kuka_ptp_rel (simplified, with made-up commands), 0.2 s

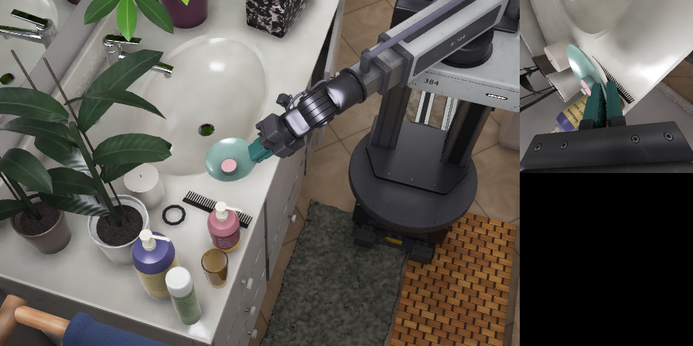R joints 34 36 36 -26 -51 127, 501 -381 105, 34 -63 -70, -32 62 -72, 6. Torso joints 542. Base. Camera 1242 -103 1257, -51 -19 -84, -31 95 -2

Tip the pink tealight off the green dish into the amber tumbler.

PTP_REL {A1 -0.03, A2 0.1, A3 0.1, A4 -0.14, A5 0.00, A6 0.03}
GRIP(0.2)
SET_torso({t1 20.1})
